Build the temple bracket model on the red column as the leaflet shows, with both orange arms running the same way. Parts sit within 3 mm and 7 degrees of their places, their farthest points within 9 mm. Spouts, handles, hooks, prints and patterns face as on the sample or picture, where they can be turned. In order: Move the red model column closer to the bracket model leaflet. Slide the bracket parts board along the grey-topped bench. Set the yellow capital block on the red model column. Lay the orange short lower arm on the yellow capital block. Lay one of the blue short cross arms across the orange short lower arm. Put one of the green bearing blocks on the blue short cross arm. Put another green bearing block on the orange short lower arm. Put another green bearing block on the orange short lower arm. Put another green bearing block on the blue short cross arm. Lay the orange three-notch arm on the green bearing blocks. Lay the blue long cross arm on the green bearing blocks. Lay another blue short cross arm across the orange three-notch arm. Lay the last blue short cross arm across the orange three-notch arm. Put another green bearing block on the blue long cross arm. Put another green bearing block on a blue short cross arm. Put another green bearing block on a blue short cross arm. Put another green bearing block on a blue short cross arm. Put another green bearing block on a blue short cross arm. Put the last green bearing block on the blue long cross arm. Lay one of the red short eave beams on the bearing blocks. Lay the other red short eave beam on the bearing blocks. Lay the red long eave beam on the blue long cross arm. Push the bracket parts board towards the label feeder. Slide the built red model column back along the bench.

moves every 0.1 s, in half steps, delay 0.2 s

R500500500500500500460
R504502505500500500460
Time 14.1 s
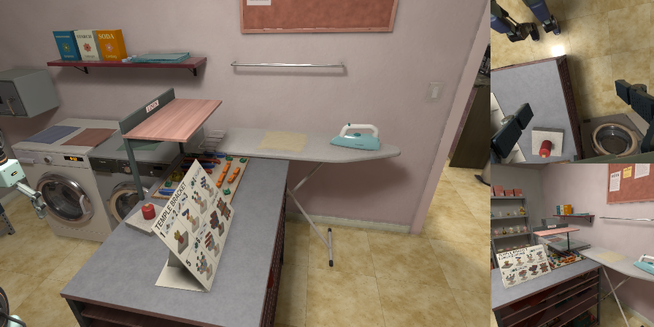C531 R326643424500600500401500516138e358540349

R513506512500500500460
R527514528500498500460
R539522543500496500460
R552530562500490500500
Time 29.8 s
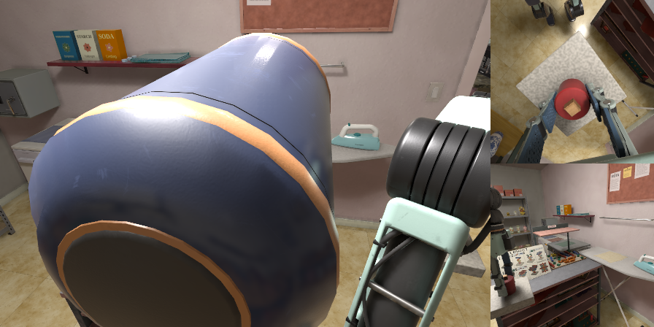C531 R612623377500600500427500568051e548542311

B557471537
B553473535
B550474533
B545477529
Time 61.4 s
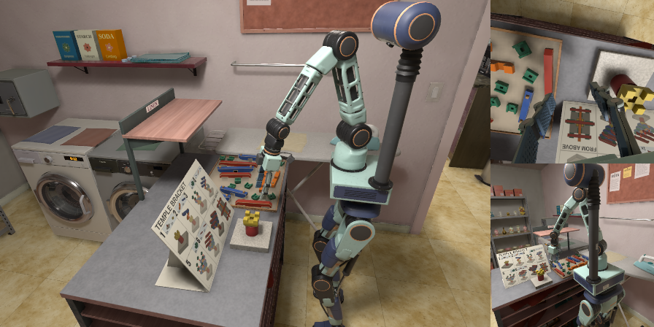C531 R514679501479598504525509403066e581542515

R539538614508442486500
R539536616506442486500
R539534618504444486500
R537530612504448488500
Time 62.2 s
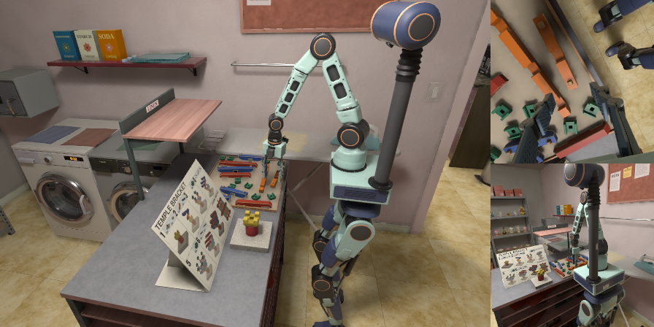C531 R530694549497600500588502453066e575547543

R504502516502492498500
hold
hold
hold
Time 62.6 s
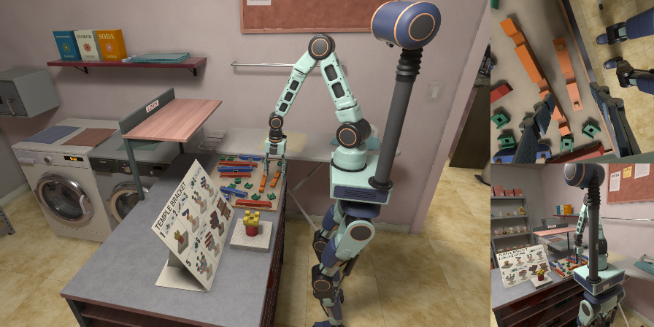C531 R533696557500600500594500466066e575548549

R502506498500500500468
R502514498
R500522498
R500526500
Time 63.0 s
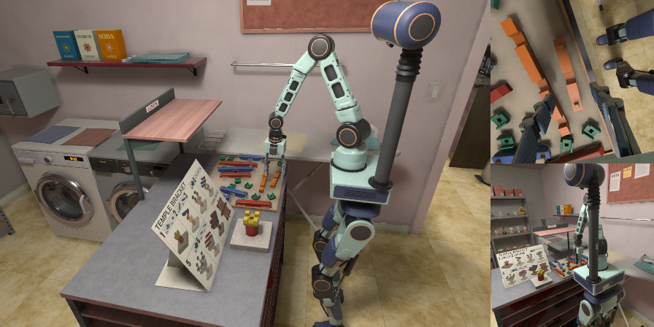C531 R533696557500600500594500466064e575549549

R500522500
R500518500
R500512500
R500506500
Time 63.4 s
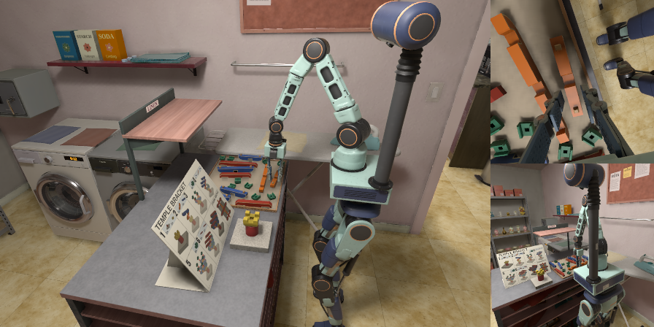C531 R534701557500600500594500466034e570551551

R500502500
hold
hold
R500500500500502500476
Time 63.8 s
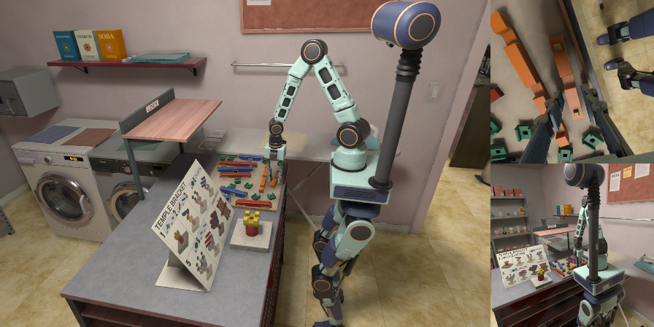C531 R534703557500600500594500466034e569552551

hold
R500500500500500500500
hold
hold
hold
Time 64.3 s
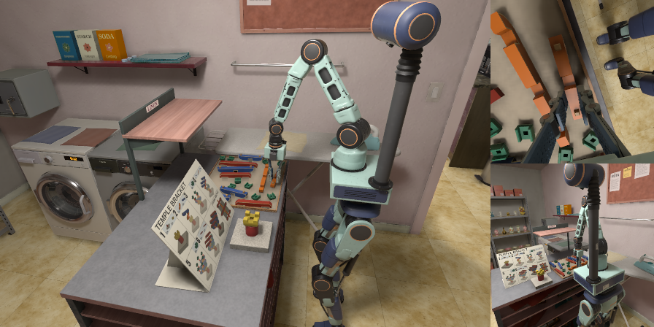C531 R534703557500600500594500466020e569552551

R500494500
R500482500
R498468492
R492454478500502500500
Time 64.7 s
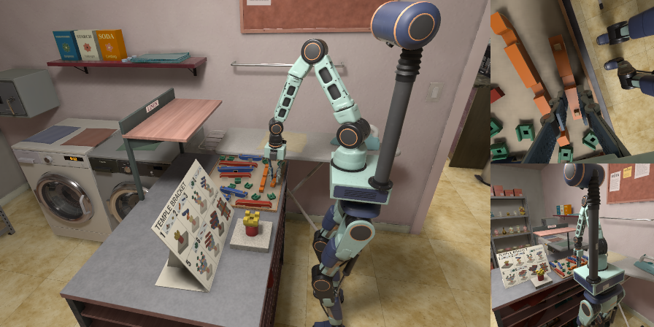C531 R534702557500600500594500466019e569552551

R480446454500512500500
R468444424500524500500
R460448402500536500500
R453450390498548500500
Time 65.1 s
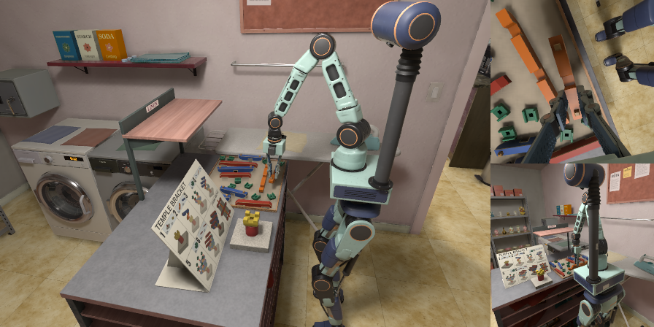C531 R531692550499600500592501460019e575547545

R451454386498556500500
R453458386498558500500
R451462384498560500500
R449464382496560500500
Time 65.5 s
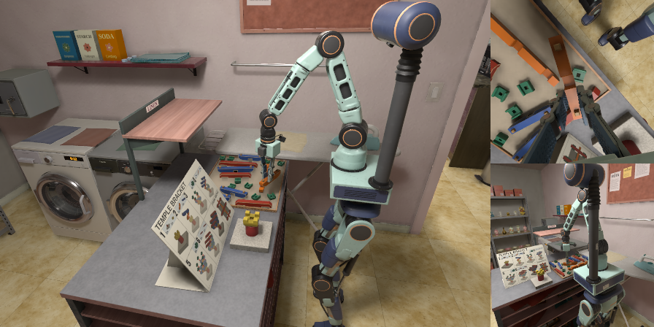C531 R522682530500600501575501434019e577543532

R449470382498558500500
R449476382498558500500
R449482380498558502500
R449488380498558502500
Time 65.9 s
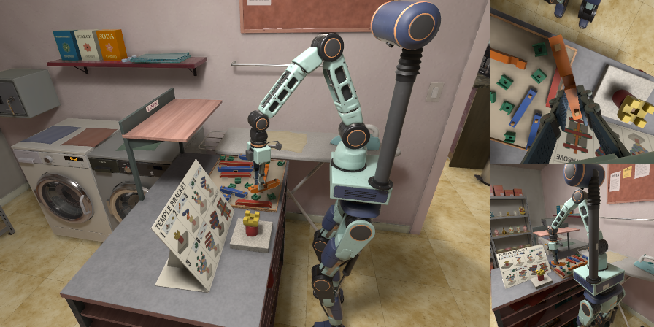C531 R510674501500600501534501406019e573545522

R453496390498554500500
R462502408498546500500
R472504432498534502500
R482504458498522502500
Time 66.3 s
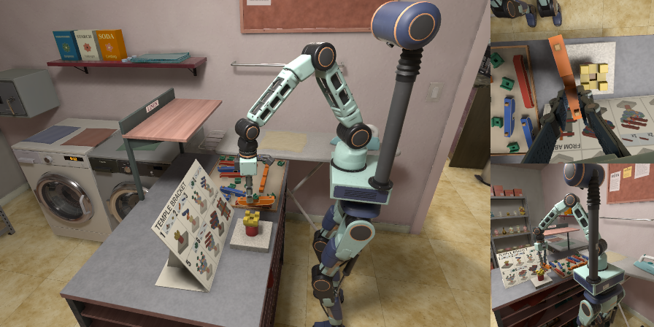C531 R499672477501600501494501400019e563550511

R490504478498512502500
R496502492
hold
hold
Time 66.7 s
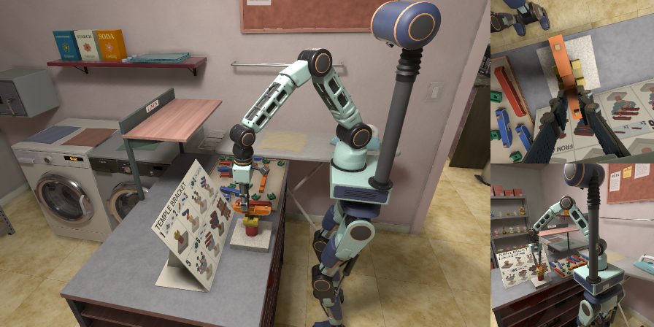C531 R495673468500600500479500402019e559554505

hold
R498508502
R498518502500502500500
R500520502
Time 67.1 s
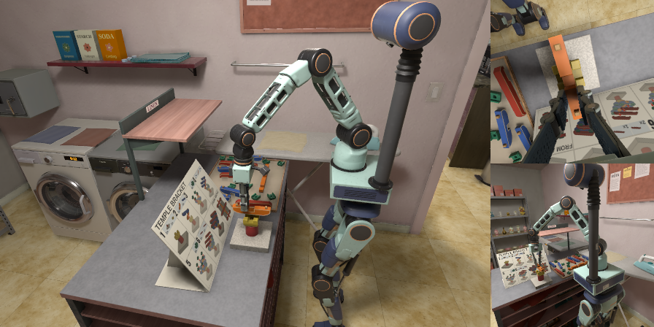C531 R495673468500600500479500402019e559554505

R500518500
R500516500
R500516500
R500512500
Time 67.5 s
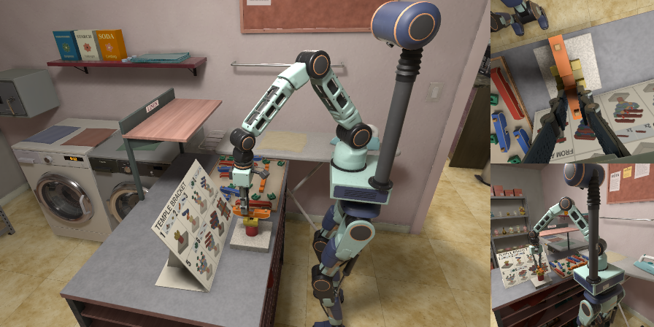C531 R495677468500600500479500402019e557555505

R500508500
R500504500
hold
hold
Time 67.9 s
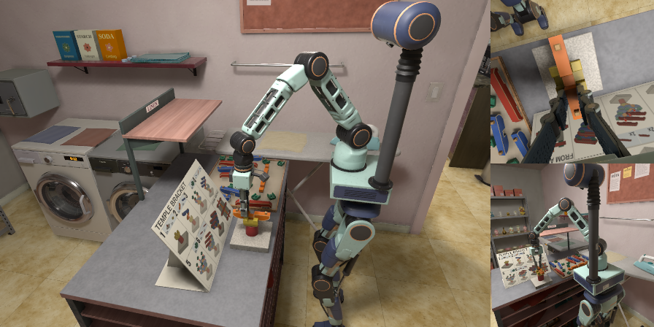C531 R495680468500600500479500402019e556556504

R500500500500500500515
hold
hold
R500496500
R500488500
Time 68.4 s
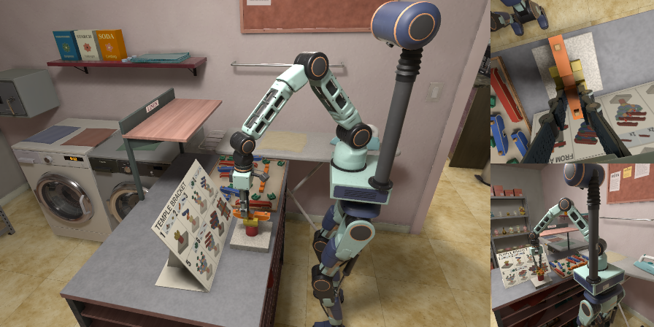C531 R495680468500600500479500402027e556556504

R500478502498500500500
R500464508
R498458520
R494468542500504500500
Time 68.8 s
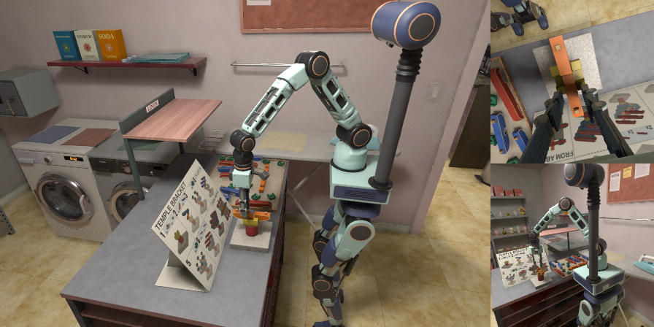C531 R495677468500600499479499402034e557555505

R492488564500506500500
R490514586502508500500
R488534602502510498500
R487548606500512498500
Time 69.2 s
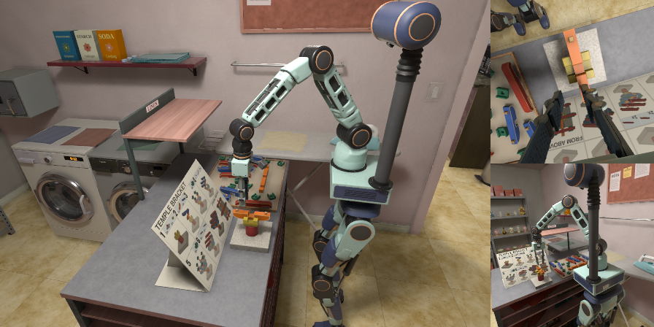C531 R494671477499600499476499403034e561552510

R485556608500512500500
R487556610500512500500
R487552608502512500500
R487550608502512500500
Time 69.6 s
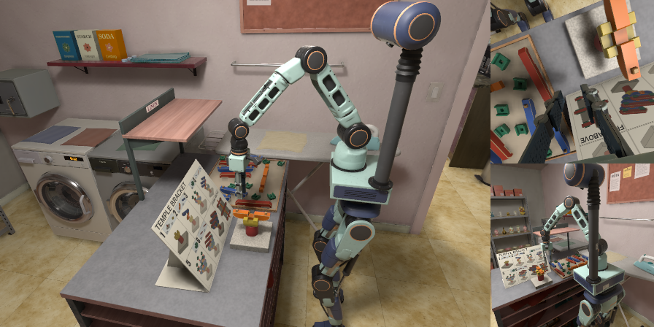C531 R492680500500600499468499405034e557553517

R486546604500512500500
R488536592500510502500
R492524574502508502500
R494514548502506500500
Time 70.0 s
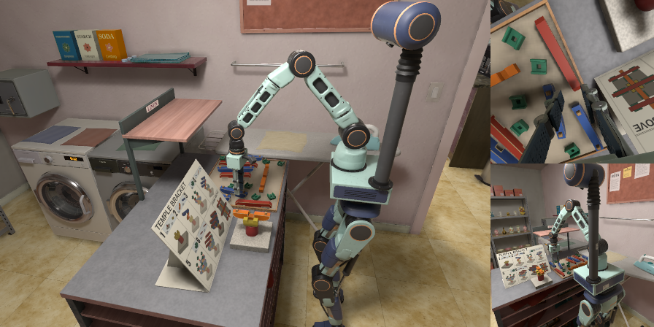C531 R489691523501600499460500408034e551559526

R496508530
R498504514
hold
R500500500
